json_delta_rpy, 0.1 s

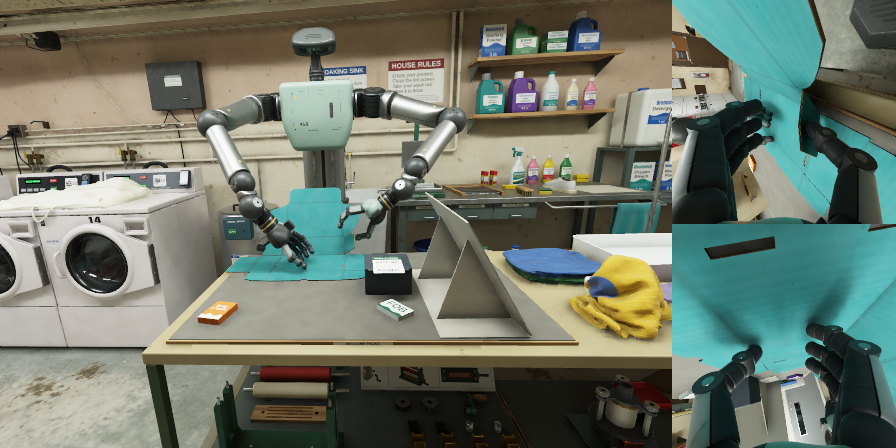R 551 -23 857, -14 61 -78, -99 0 17, 50, tips 0 -35 145, 23 33 146, 0 33 146, -23 33 146. L 443 122 920, -2 -80 -59, -3 59 -80, 51, tips 0 35 145, 23 -33 146, 0 -33 146, -23 -33 147. Base. Camera 1567 146 1222, -97 -6 -24, -5 100 -4

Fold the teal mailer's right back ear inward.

{"left": {"position": {"x": -4.0, "y": -12.3, "z": 0.1}, "rotation": {"roll": 3.1, "pitch": -3.5, "yaw": -3.3}, "grip": 0.39}}
